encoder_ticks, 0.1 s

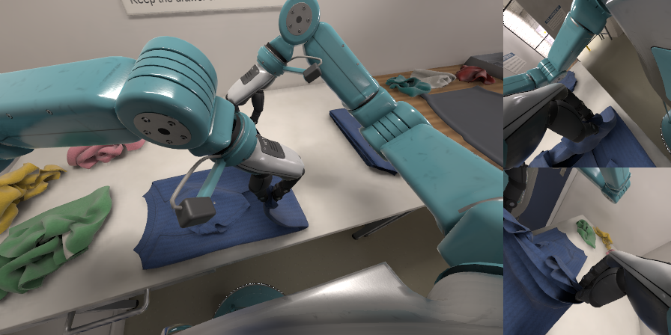R joints 81 28 -45 92 93 -93 -32, 511 -95 1003, 0 0 -100, 0 100 0, 3, tips 15 34 125, 21 51 125, 5 52 127. L joints 105 12 -79 121 86 -64 23, 308 -95 1002, 0 0 -100, -1 100 0, 1, tips 15 -32 124, 21 -48 125, 6 -48 124. Torso joints 228. Base. Head -15 52. Camera 174 -19 1275, 59 -16 -79, -26 -97 0
2973,2370,1534,3100,3101,986,1689,3,15,34,125,21,51,125,5,52,127,3246,2188,1154,3429,3027,1321,2305,1,15,-32,124,21,-48,125,6,-48,124,228,0,0,2048,1878,2640

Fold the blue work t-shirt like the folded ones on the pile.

2973,2370,1534,3100,3101,986,1689,0,20,75,105,18,27,112,5,35,118,3246,2188,1154,3428,3027,1320,2305,0,20,-71,106,18,-23,111,5,-37,118,228,0,0,2048,1877,2640
